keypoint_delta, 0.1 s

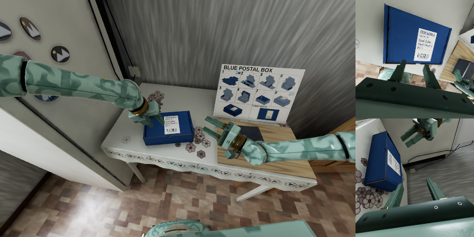R 126 423 336, -78 0 62, 1 -100 0, 60. L -93 431 349, 32 93 19, 94 -33 2, 45. Base. Head -6 49. Camera 1335, 0 75 66, 100 0 0

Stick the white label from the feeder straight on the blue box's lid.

R500500500 L448488484514494499486504499 B500500500
